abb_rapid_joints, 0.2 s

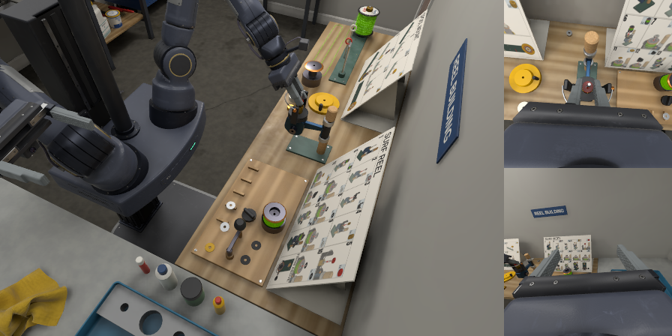R joints 15 -73 -20 136 32 46 114, 215 -309 413, 99 13 -7, 13 -99 -2, 110. L joints 50 7 54 124 118 -25 46, 463 247 189, 60 -1 -80, -1 -100 0, 21. Torso joints 493. Base. Camera 624 -494 802, -24 57 -79, 91 41 2
T_ROB_R: MoveAbsJ [14.5,-72.5,-20.3,135.5,31.9,46.3,114.0], vmax, fine, tool0;
T_ROB_R: g_MoveTo 110.0;
T_ROB_L: MoveAbsJ [50.3,7.0,54.0,124.4,117.9,-25.2,45.9], vmax, fine, tool0;
T_ROB_L: g_MoveTo 21.1;
Set_torso [492.9];
Set_base [0.0,0.0,0.0];

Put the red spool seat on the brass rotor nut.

T_ROB_L: MoveAbsJ [49.5,7.9,53.1,124.9,115.1,-24.9,48.4], vmax, fine, tool0;
T_ROB_L: g_MoveTo 16.2;
Set_base [0.1,-0.1,0.0];
